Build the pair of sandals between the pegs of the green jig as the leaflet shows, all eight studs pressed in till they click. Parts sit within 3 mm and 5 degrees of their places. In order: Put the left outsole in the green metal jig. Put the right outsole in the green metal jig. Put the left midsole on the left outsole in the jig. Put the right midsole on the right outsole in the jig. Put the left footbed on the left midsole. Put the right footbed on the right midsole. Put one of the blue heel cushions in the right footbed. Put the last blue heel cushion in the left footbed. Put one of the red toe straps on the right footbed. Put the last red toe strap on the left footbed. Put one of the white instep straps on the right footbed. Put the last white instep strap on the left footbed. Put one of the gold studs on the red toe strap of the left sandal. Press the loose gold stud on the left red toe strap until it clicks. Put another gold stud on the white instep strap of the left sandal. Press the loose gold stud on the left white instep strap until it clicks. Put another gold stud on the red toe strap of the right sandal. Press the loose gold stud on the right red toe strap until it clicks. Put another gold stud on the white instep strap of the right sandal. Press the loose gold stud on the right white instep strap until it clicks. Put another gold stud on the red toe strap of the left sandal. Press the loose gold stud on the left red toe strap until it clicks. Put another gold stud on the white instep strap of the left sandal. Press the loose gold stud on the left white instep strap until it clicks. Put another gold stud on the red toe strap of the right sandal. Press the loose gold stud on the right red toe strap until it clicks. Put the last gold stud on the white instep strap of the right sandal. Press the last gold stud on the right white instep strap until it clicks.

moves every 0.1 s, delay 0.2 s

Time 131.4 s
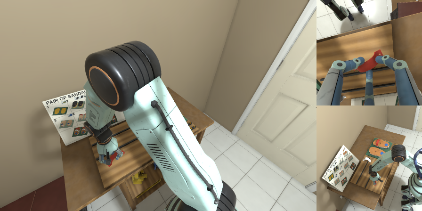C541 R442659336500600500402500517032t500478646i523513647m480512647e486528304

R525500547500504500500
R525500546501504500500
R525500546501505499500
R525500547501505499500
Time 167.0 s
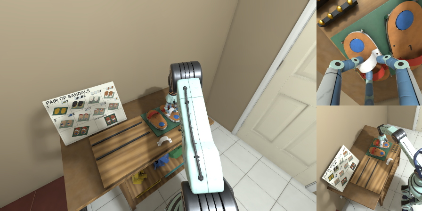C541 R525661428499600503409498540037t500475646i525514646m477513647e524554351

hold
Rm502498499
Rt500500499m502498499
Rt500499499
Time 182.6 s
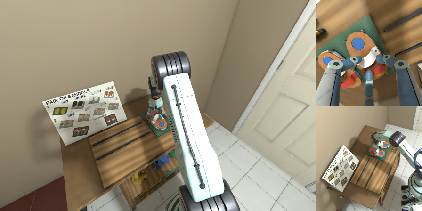C541 R497655410501600501410500544041t500472647i525514646m475514647e510543340

hold
hold
hold
B499498500
B498493500
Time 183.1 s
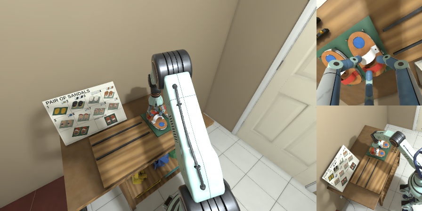C541 R497653410501600501410500544041t500472647i525514646m475514647e510541339

B496488500
B494484500
B493479500
B492475500
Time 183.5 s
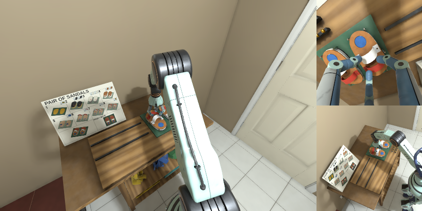C541 R497653410501600501410500544041t500472647i525514646m475514647e511541339

B491472500
B489469500
B488467500
B488465500
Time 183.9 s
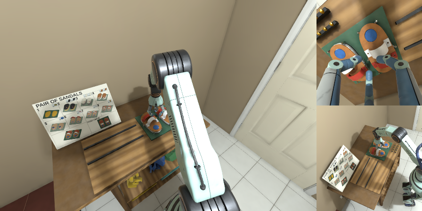C541 R497653410501600501410500544041t500472647i525514646m475514647e510541339

B488464500
B488463500
B488463500
B488464500
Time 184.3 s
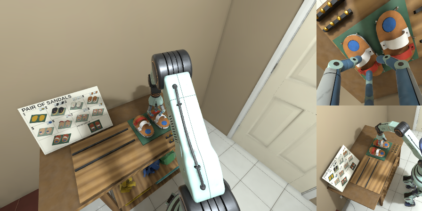C541 R497653410501600501410500544041t500472647i525514646m475514647e510541339

B488466500
B489467500
B490470500
B491473500
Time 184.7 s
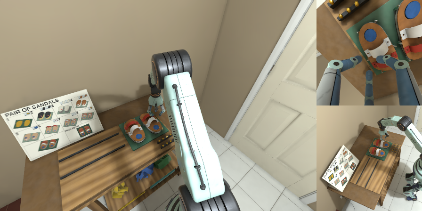C541 R497653410501600501410500544041t500472647i525514646m475514647e511542340

B492476500
B493480500
B494484500
B496489500
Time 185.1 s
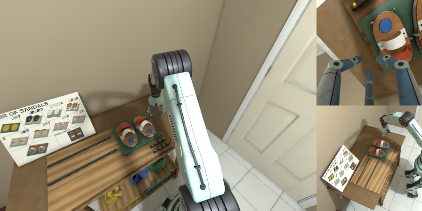C541 R497653410501600501410500544041t500472647i525514646m475514647e510541339

B498494500
hold
hold
hold
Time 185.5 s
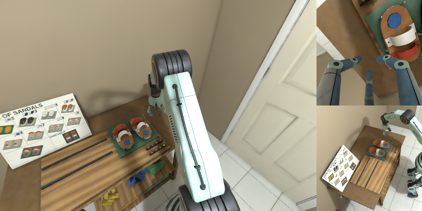C541 R497653410500600500410500544041t500472647i525514646m475514647e510542339

hold
hold
Rt500501501i499500501m499501500
Rm497502501
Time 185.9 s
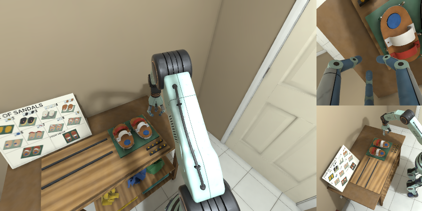C541 R497653410501600501410500544041t500472647i525514646m475514647e510541339

hold
Rt500503500i499499500m497502501
Ri499499500m497502501
Rt500503500i499499500
Rt500503499i498499500m497502500
Rt500503499m497502501
Rt500503499i498499500
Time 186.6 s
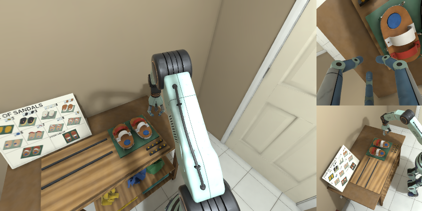C541 R497653410501600501410500544041t500476648i523513647m470517649e510541339

Ri498499500m497502501
Rm497502501
Ri498499499
R500500499500501500500i498499499m480511500
R501500495500505500500
R502501490500509500500m480511498
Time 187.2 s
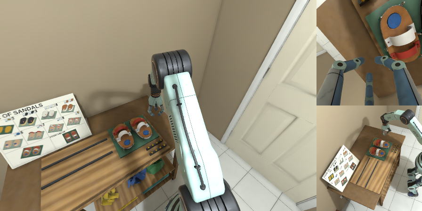C541 R497653410501600501410500544041t500479647i520511647m465520651e510541339

R504502485500514500500m481511496
R505501481500517500500m481511494
R505501480500518500500m481511493
R504501480500518500500m482511491
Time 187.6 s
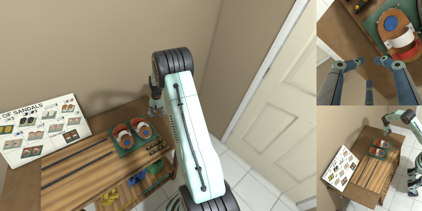C541 R498653405501600501419500558060t500479646i519511646m439535649e510539337

R504502480500518500500m486508493
R505502480500518500500m490506494
R505502480499518500500m493504496
R505502481499518500500m494504496
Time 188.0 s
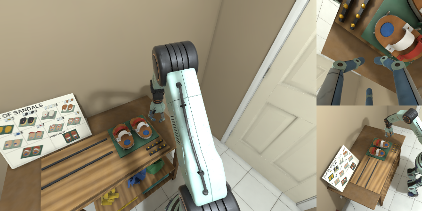C541 R500654396500600501438499579075t500479646i519511646m419547640e511534332

R505503480500518500500
R505503480500518500500
R505505478500518500500
R505508477500518500500
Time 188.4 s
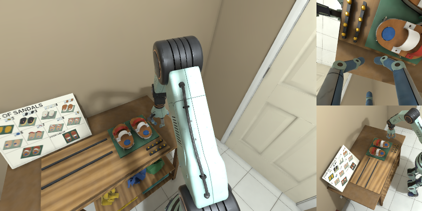C541 R502655388500600501462499592081t500479646i519511646m412551635e512530328

R505515476499517500500
R506521476499515500500
R504523482500509500500
R503521489
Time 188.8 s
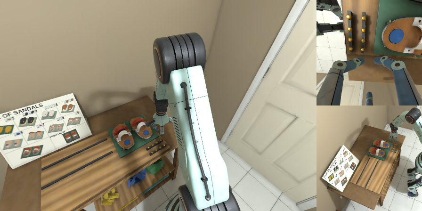C541 R505660377500600500488500599081t500479646i519511646m412551635e512528325

R501512495
R500504498
hold
hold
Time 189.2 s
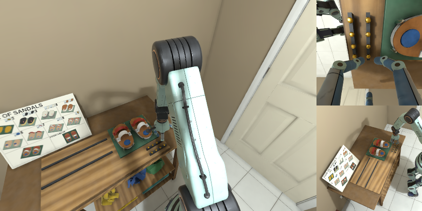C541 R506667373500600500493500600081t500479646i519511646m412551635e511530327

R501508500
R502515499
R502516499
R501513500
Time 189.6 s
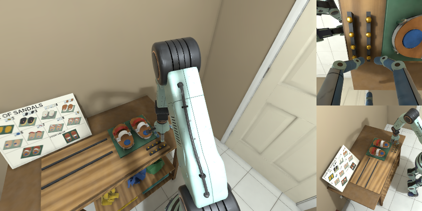C541 R506670373500600500493500600081t500479646i519511646m412551635e511531329

R500508500
hold
hold
hold
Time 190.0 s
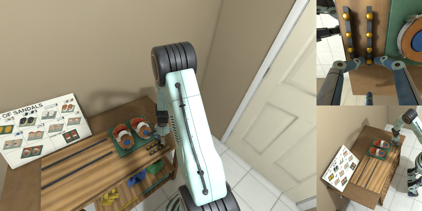C541 R506675373500600500493500600081t500479646i519511646m412551635e510535332

Rt500502500i498499500
hold
Rt500502500
Rt500502500i498499500
Rt500502500
Rt500502500i498499500
Rt500502500
Rt500502500i498499500
Rt500502500
Rt500503500i498499500
Rt500502500
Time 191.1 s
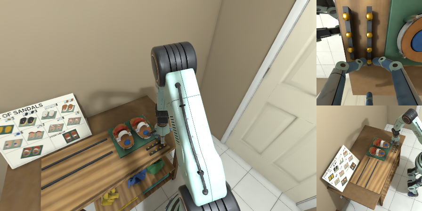C541 R506675373500600500493500600074t500484646i515509646m412551635e510535332

Ri498499500
R500498500t500501500
R500487500t500502500
R500474500i499498500
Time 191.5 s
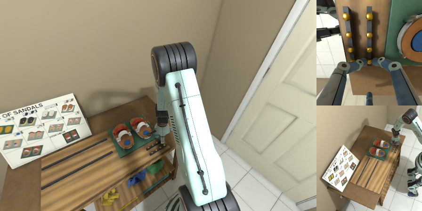C541 R506675373500600500493500600072t500486647i514508647m412551635e510535332

R499462500
R496458500t500502499i499497500
R486464502
R478476503t500501499i498496499
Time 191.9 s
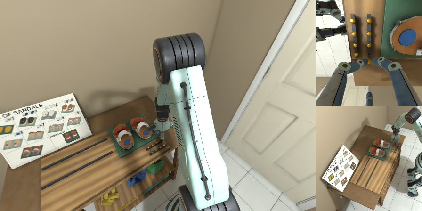C541 R506662373500600501493499600072t500487647i514508647m412551635e512528325

R483488503t500500499i497496498
R494497501
hold
hold
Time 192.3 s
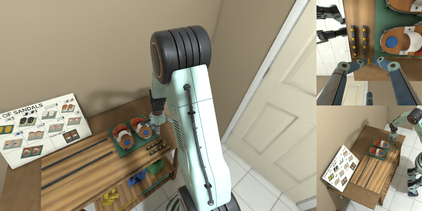C541 R499653373500600500493500600072t500486647i514507647m412551635e511524318

R486500502
R470500504
R457501506
R449501507
